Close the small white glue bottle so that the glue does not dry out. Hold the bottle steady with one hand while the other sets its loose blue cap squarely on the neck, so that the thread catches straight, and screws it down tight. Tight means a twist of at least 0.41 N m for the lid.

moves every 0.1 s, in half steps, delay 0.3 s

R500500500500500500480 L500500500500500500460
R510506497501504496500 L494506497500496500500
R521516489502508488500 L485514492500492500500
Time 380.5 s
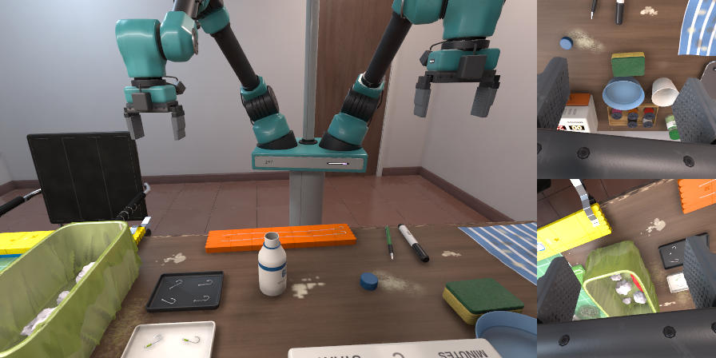C522 R436536402500600500599500486094 L587523379500600499599500486094

R534526481505516479500 L476526487500484500500
R545532477508524471500 L467536482500474500500
R553538474511530462500 L459544480500464500500
R557540472512536454500 L452550476500454500500
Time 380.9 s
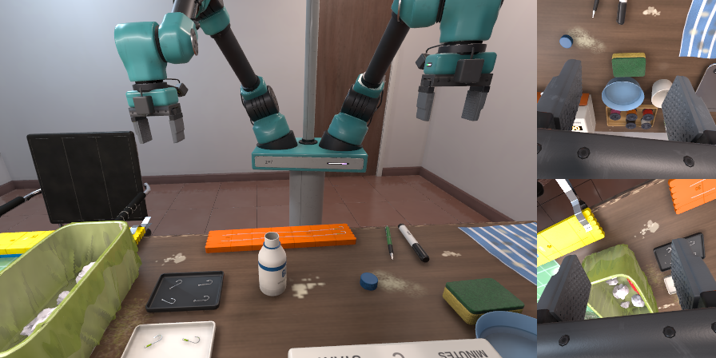C522 R441539400508600502597492479074 L584526377500600499600500493065

R556538470513540450500 L454550474500448500500
R552534470515542449500 L456548474500446500500
R548532471515542449500 L456548476500444500500
R546530471515544451500 L458548478500444500500
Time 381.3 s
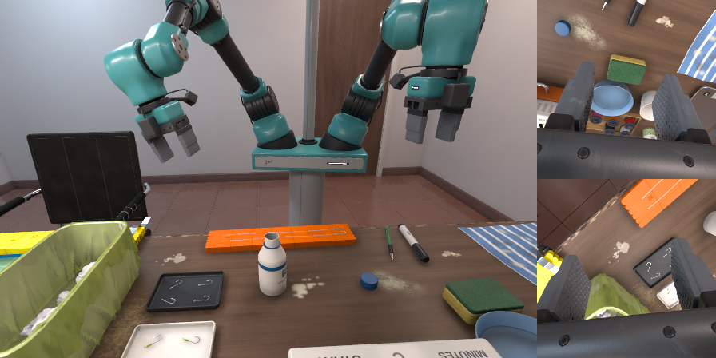C522 R453547394540591504582466453074 L575536372500600500597500526054

R542528472515544451500 L463546479500444500500
R542526470517546451500 L462546477500442500500
R538526470518546453500 L465544479500444500500
R538528470516546453500 L465546479500446500500
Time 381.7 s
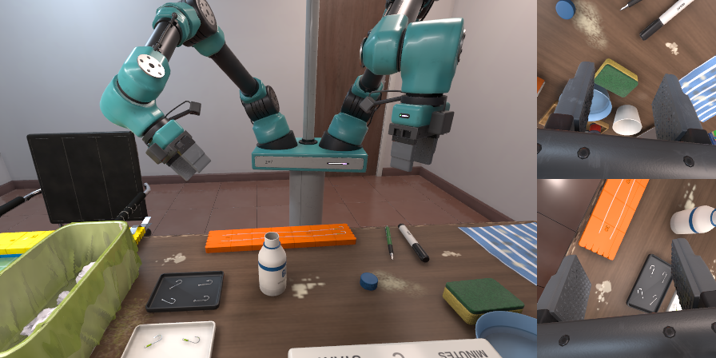C522 R463554388570571496546450427074 L566546367500600500577500564054

R536528469516546455500 L464546477498446500500
R536530467518548455500 L464548475498444500500
R536530467518546455500 L466548474500444500500
R533534465518546455500 L466554474500444500500
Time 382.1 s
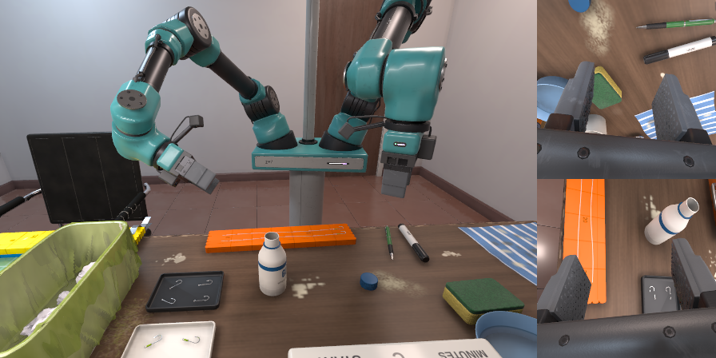C522 R472560381586545476500452412074 L558557362500600500544500590054

R533534463518548455500 L468558472500446500500
R535538461518548457500 L467562468500446500500
R535542459516546459500 L472564470500452500500
R534546457515542464500 L476562471500460500500
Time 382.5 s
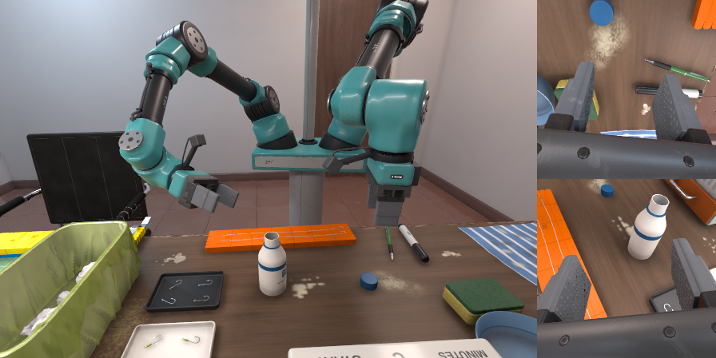C522 R480567373584522450456472415074 L551568356500600500503500600054

R531542463512532472500 L482552474500472500500
R526536470508520483500 L489540477498486500500
R518524481503510492500 L496524486498494500500
R507512493 L499510496
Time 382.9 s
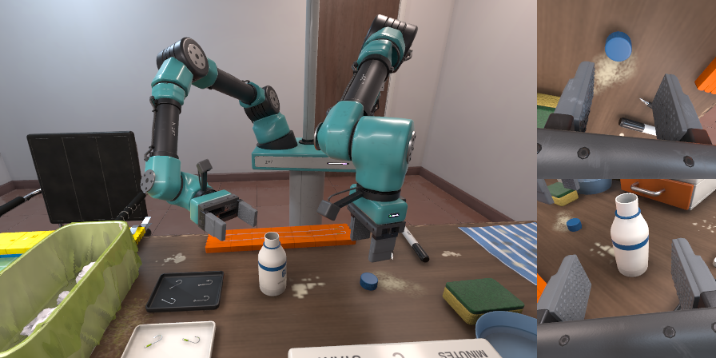C522 R487576364569508429429496430074 L545581350500600501473499596054

hold
L500500500
hold
R507502493 L502508502
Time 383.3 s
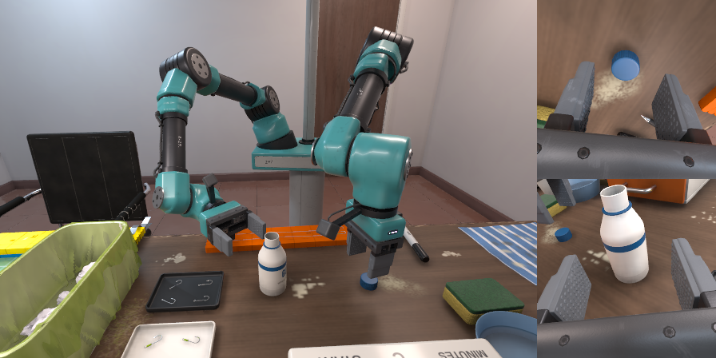C522 R490579362567507426425500433074 L545584348500600500471500596054

R520508483 L506518503
R533512473 L511530505
R541514464 L513538504
R543512460 L511542505
R541510462 L506538503
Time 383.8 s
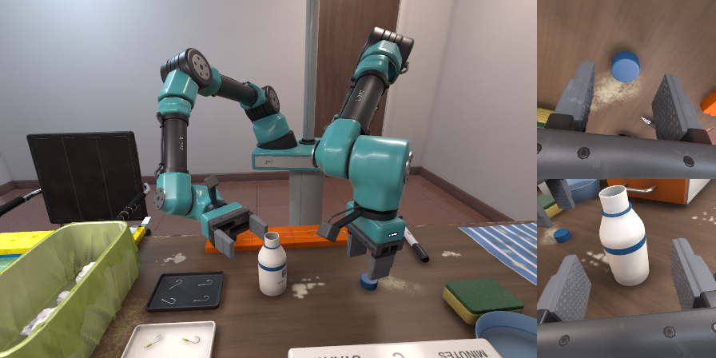C522 R492580359567507426426500433074 L546587348500600500471500596054

R530504468 L504530501
R521502477 L502522500
R512500486 L500514500
L500504500
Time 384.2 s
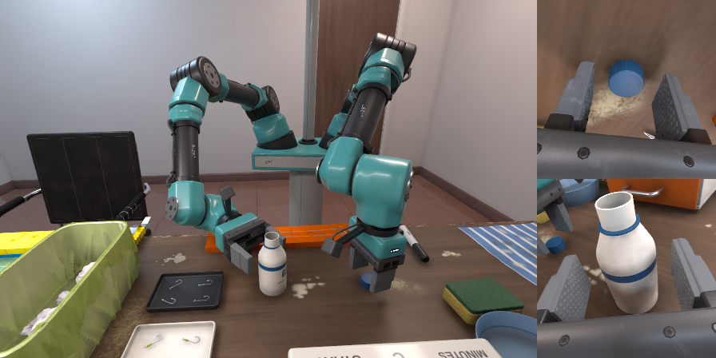C522 R501582351567507426426500433074 L547595349500600500471500596054

R500500500
hold
R500500500500500500468 L500500500500500500460
L500500500500500500460
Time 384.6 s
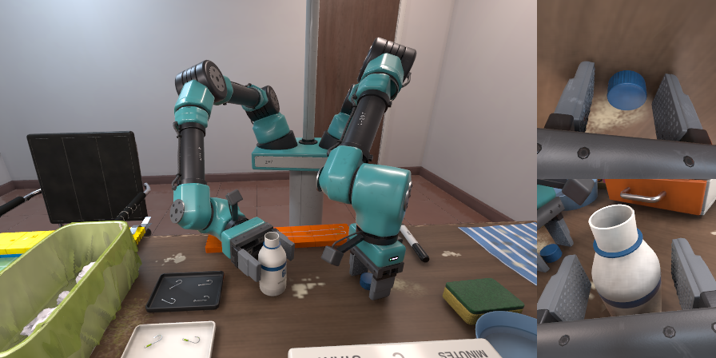C522 R503582348567507426426500433074 L548598349500600500471500596054

L500500500500500500460
L500500500500500500460
L500500500500500500465
hold
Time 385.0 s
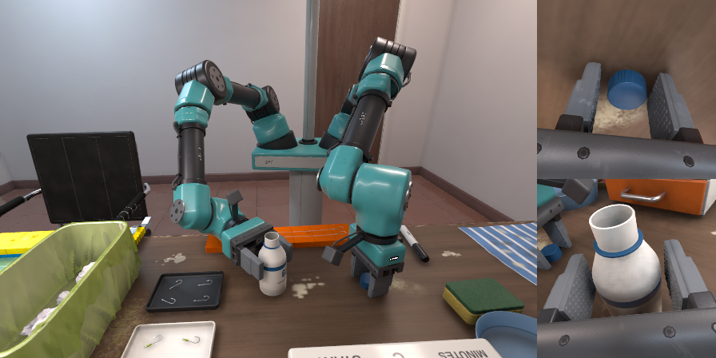C522 R503582348567507426426500433054 L548598349500600500471500596035

hold
hold
L498482502
L495464505
L483444508
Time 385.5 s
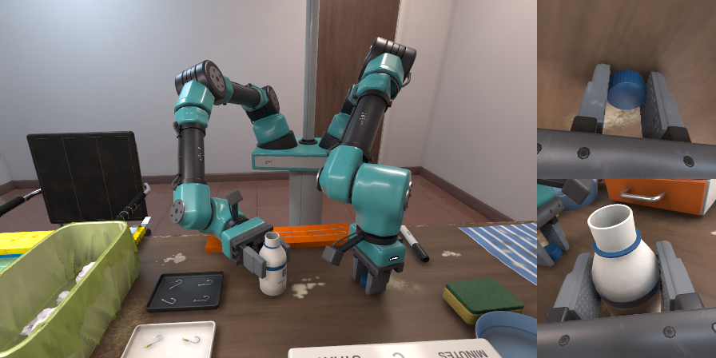C522 R503582348567507426426500433050 L548598349500600500471500596031

L469432510
L449420507
L432420506
L416424504
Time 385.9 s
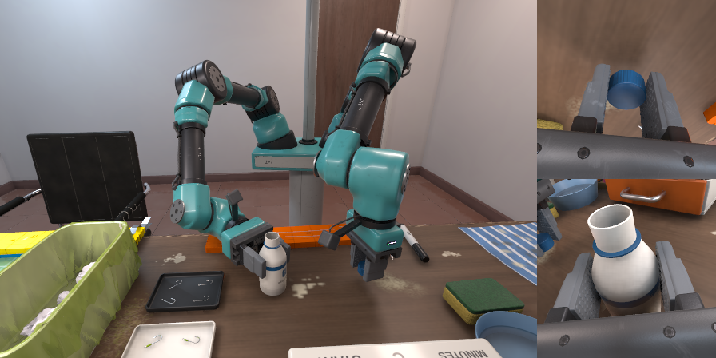C522 R503582348567507426426500433050 L544587351500600500471500596031

L409434501
L403448500
L403460498
L407478497
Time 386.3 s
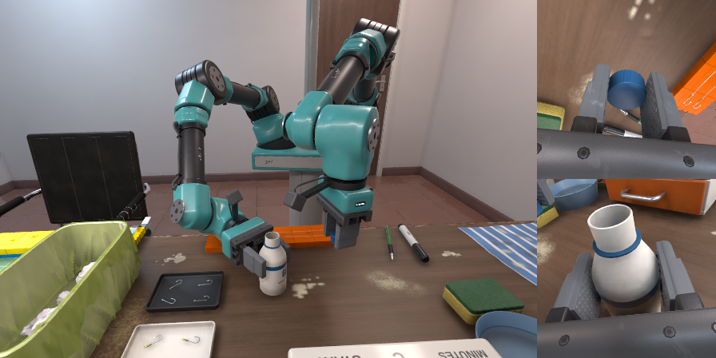C522 R503582348567507426426500433050 L527570352500600500471500596031

L419490497
L439500496
L461504497
L480504499
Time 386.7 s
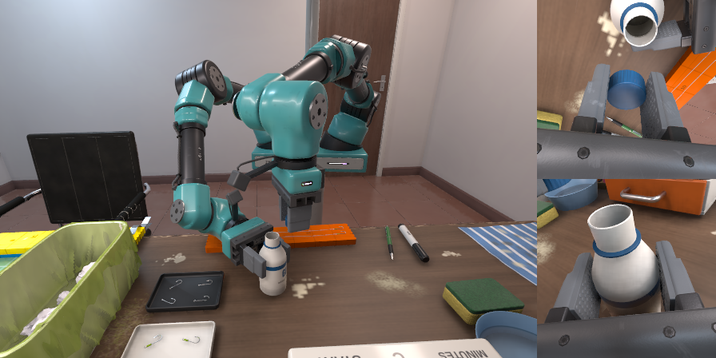C522 R503582348567507426426500433050 L506564351500600500471500596031

L494504499
hold
L500502500
hold
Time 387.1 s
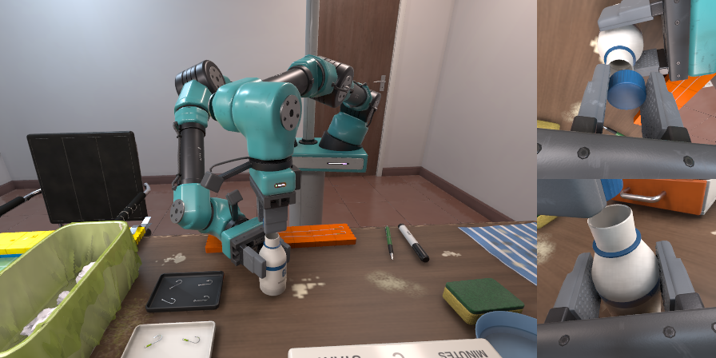C522 R504582348567507426426500433050 L501564351500600500471500596031

hold
L499504494
L499508490
L499514492
L499514496
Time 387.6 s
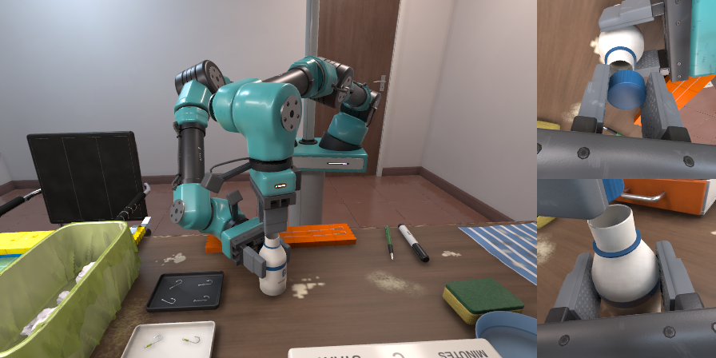C522 R503582348567507426426500433050 L501565350499600500471500596031

L500518498
L500516498
L500510500
hold
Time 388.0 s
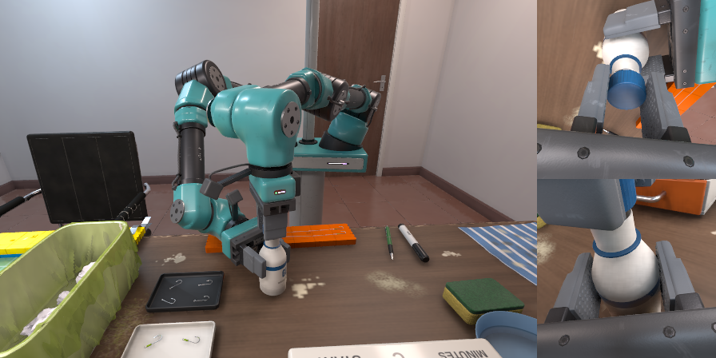C522 R503582348567507426426500433050 L501568349500600500471500596031

L500500500
hold
hold
L500506500
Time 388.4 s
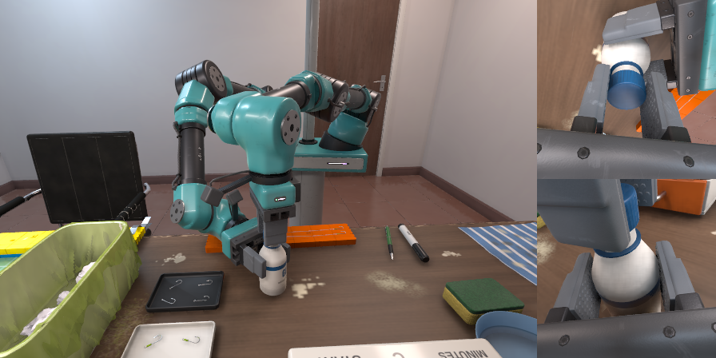C522 R503582348567507426426500433050 L501569349500600500471500596031

L500510500500506500500
L500508500500532500500
L500504500500560500500
L500504500500582500500
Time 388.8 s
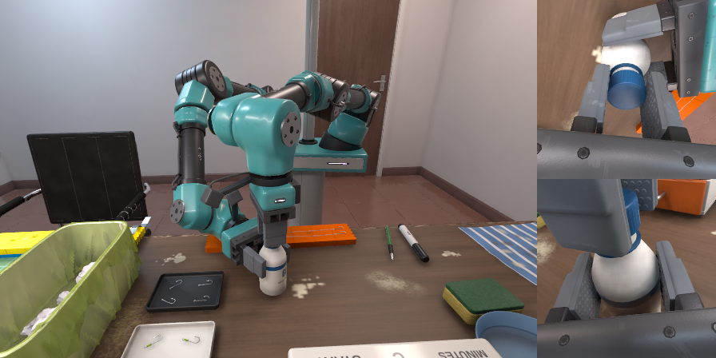C522 R503582348566507426425500433050 L501571349500600500472500596031

L500504500500598500500
L500504500500604500500
L500504500500604500500
L500504500500604500500
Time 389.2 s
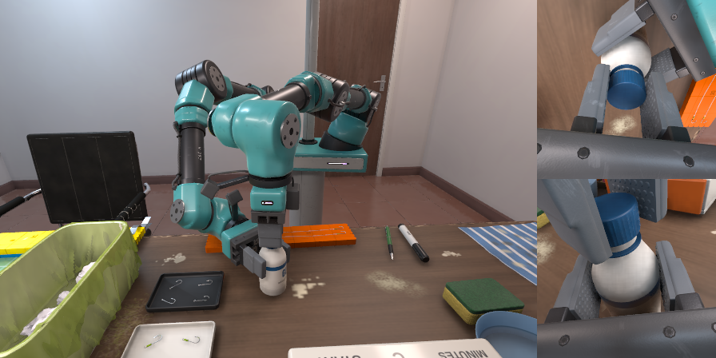C522 R503582348566507426425500433050 L501571349500600500529500596031

L500504500500602500500
L500504500500602502500
L500504498502604502500
L500504498502604500500
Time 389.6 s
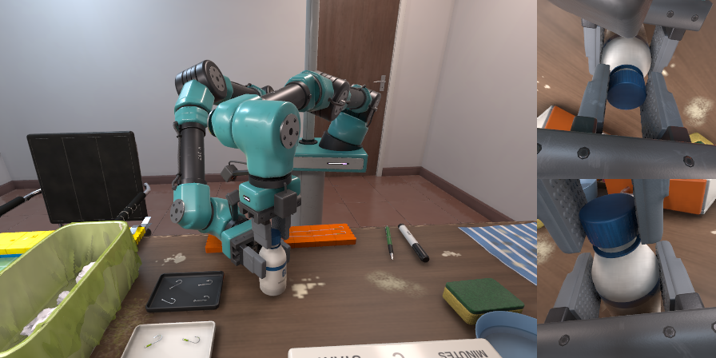C522 R503582348566507426425500433050 L501571349500600500588500548031

R500500502 L500504500500602500500
L500504500500604502500
L500504500500604502500
L500504500500602502500
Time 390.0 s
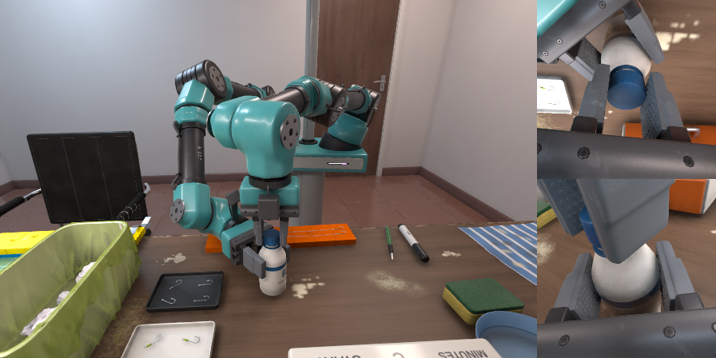C522 R503582348566507426425501433050 L501571349500600500596500473031

L498504500500602502500
L498504500500604500500
L498504500502604500500
L500504500502604502500
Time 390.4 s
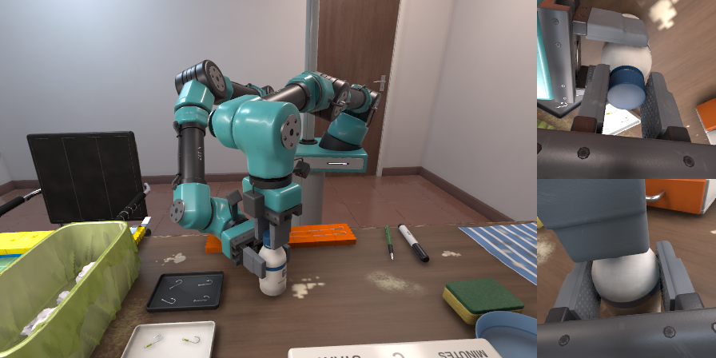C522 R503582348566507426425501433050 L501571349500600500551500414031

L500504502500602502500
L500504502500600502500
L498504502502596500500
L498504500502588500500
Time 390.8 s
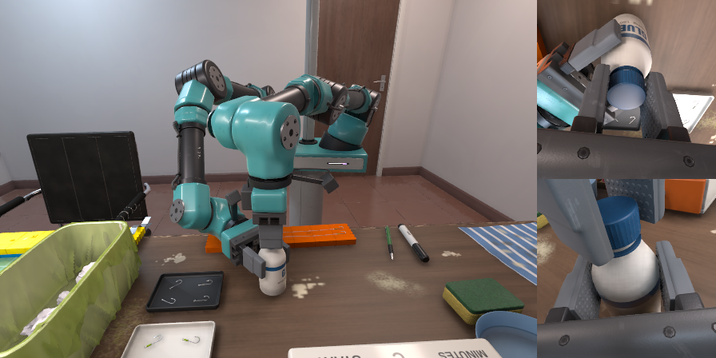C522 R503582348566507426425501433050 L501571349500600500475500403031

L500504500500574500500
L500504502500558500500
L500504502502546500500
L500504502502532500500
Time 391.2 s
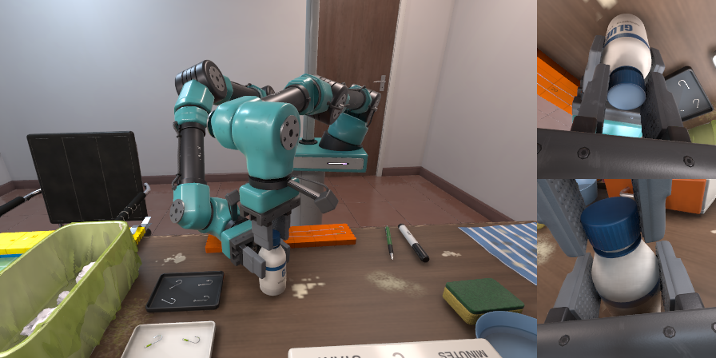C522 R503582348566507425425501434050 L501571349500600500421500438031

hold
hold
L500500500500500500500
hold
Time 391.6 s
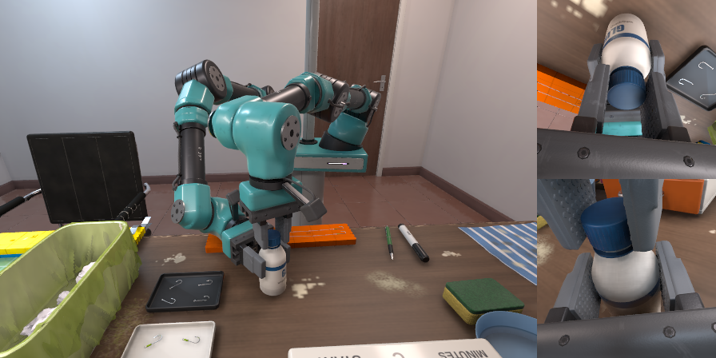C522 R503582348565507425424500435050 L501571349500600500410499457031

hold
hold
hold
L500500500500500500500
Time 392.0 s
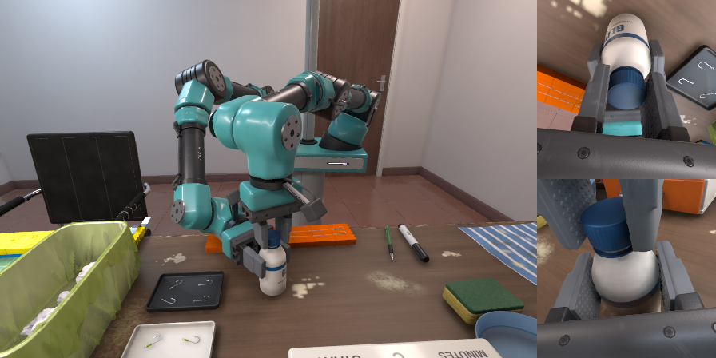C522 R503582348566507425425500434050 L501571349499600500410499456031

hold
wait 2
R500500502500498500513 L500500500500502500510
hold
R500500500
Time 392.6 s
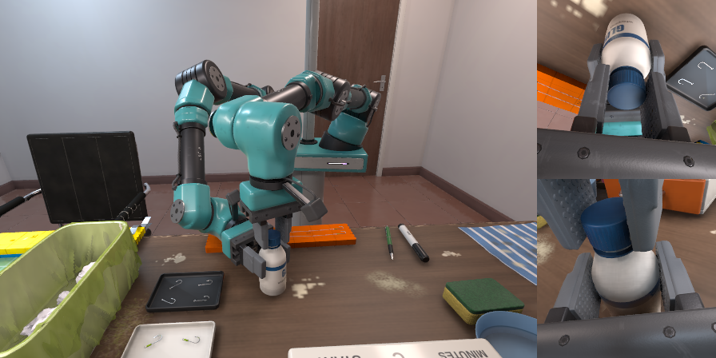C522 R503582348566507425425500434050 L501571349499600500410499456031

hold
hold
hold
R491498511498500500515 L500484502500504498513
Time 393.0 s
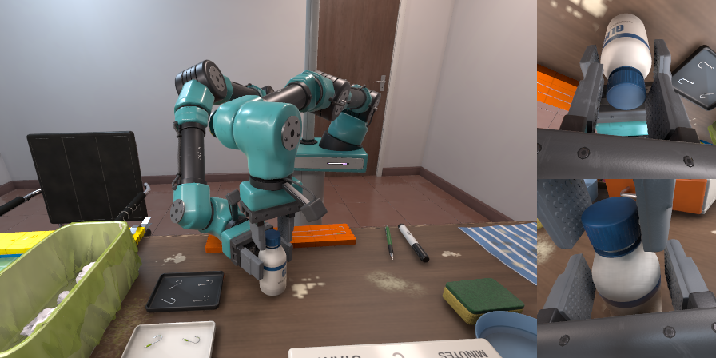C522 R503583348567507426426500433063 L501571349499600500410499457041

R479498523 L501466504
R467494535 L504446512500502500500
R463492541 L511438521
R462488544 L519436532
R461490542 L522448541
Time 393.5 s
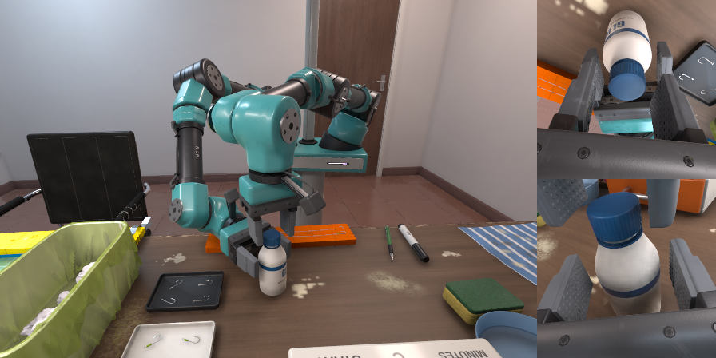C522 R500582352567507426425500433078 L501567350500600500409500458054

R467488537 L522460543
R474490528 L519476536
R486494516 L514488524
R495496505
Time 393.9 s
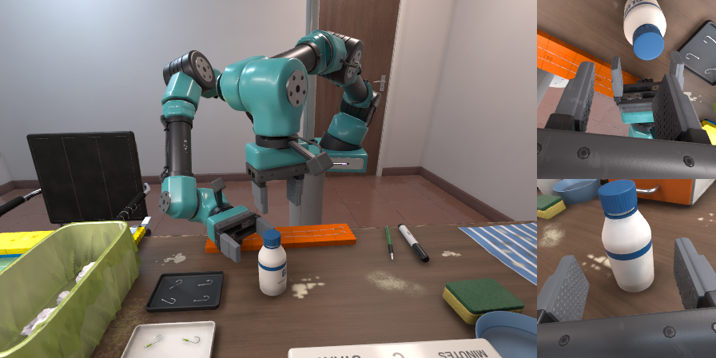C522 R492580361566506426425500433078 L505554357500600499409500458054

hold
hold
hold
hold
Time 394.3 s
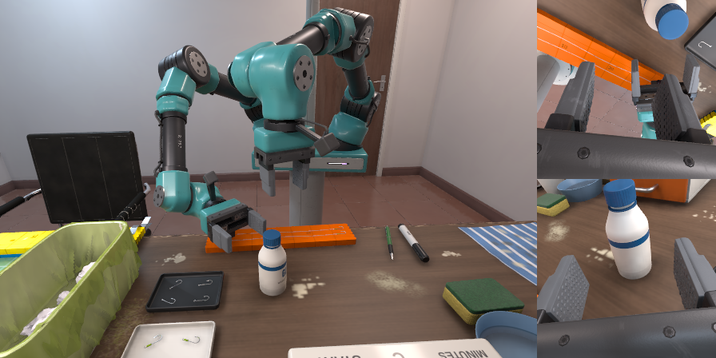C522 R489578364567507426426500433078 L507552361500600500409500458054

hold
hold
hold
hold
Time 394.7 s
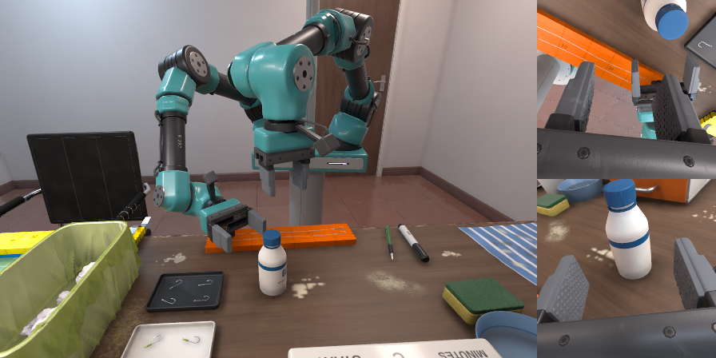C522 R489578364567507426426500433078 L507552361500600500409500458054

hold
hold
hold
hold
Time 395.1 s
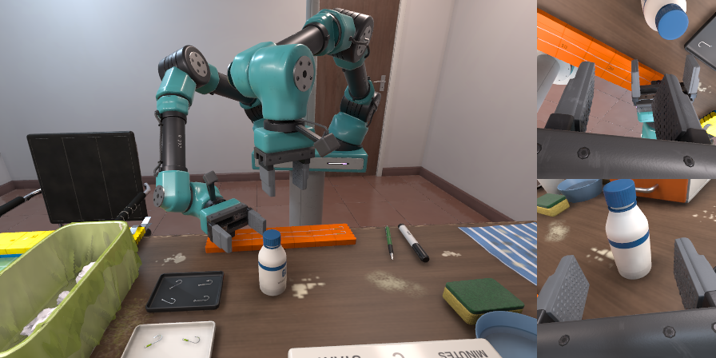C522 R489578364567507426426500433078 L507552361500600500409500458054

done
